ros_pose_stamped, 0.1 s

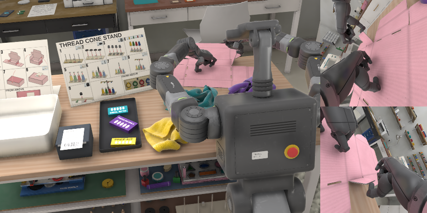R 816 -119 67, 36 -15 -92, 79 57 22, 28, tips 16 18 106, 16 78 107, 6 44 75, -10 41 66, -22 39 60. L 758 42 3, 26 -4 -97, -36 92 -13, 30, tips 16 -16 107, 16 -78 107, 6 -44 74, -10 -40 66, -21 -39 59. Base. Camera -811 390 856, 83 -5 -56, -10 -99 -5
right_pose: {position: {x: 0.8164, y: -0.1193, z: 0.0670}, orientation: {x: 0.461, y: 0.864, z: 0.020, w: 0.200}}
right_gripper: {position: 0.0280}
right_thumb: {thumb_x: 0.0163, thumb_y: 0.0175, thumb_z: 0.1063}
right_index: {index_x: 0.0160, index_y: 0.0776, index_z: 0.1075}
right_middle: {middle_x: 0.0062, middle_y: 0.0436, middle_z: 0.0746}
right_ring: {ring_x: -0.0099, ring_y: 0.0407, ring_z: 0.0661}
right_little: {little_x: -0.0215, little_y: 0.0391, little_z: 0.0601}
left_pose: {position: {x: 0.7585, y: 0.0421, z: 0.0035}, orientation: {x: -0.189, y: 0.973, z: -0.045, w: 0.124}}
left_gripper: {position: 0.0295}
left_thumb: {thumb_x: 0.0158, thumb_y: -0.0161, thumb_z: 0.1068}
left_index: {index_x: 0.0160, index_y: -0.0776, index_z: 0.1075}
left_middle: {middle_x: 0.0059, middle_y: -0.0438, middle_z: 0.0745}
left_ring: {ring_x: -0.0102, ring_y: -0.0404, ring_z: 0.0660}
left_little: {little_x: -0.0215, little_y: -0.0387, little_z: 0.0592}
base: {forward: 0.0000, left: 0.0000, turn_left: 0.000}

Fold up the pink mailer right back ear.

right_pose: {position: {x: 0.8267, y: -0.0934, z: 0.0682}, orientation: {x: 0.516, y: 0.835, z: 0.047, w: 0.186}}
right_gripper: {position: 0.0282}
right_thumb: {thumb_x: 0.0176, thumb_y: 0.0166, thumb_z: 0.1064}
right_index: {index_x: 0.0163, index_y: 0.0780, index_z: 0.1079}
right_middle: {middle_x: 0.0070, middle_y: 0.0435, middle_z: 0.0742}
right_ring: {ring_x: -0.0099, ring_y: 0.0408, ring_z: 0.0661}
right_little: {little_x: -0.0212, little_y: 0.0398, little_z: 0.0597}
left_pose: {position: {x: 0.7583, y: 0.0416, z: -0.0031}, orientation: {x: -0.190, y: 0.973, z: -0.048, w: 0.123}}
left_gripper: {position: 0.0307}
left_thumb: {thumb_x: 0.0187, thumb_y: -0.0141, thumb_z: 0.1068}
left_index: {index_x: 0.0163, index_y: -0.0780, index_z: 0.1079}
left_middle: {middle_x: 0.0059, middle_y: -0.0437, middle_z: 0.0738}
left_ring: {ring_x: -0.0103, ring_y: -0.0409, ring_z: 0.0659}
left_little: {little_x: -0.0212, little_y: -0.0387, little_z: 0.0591}
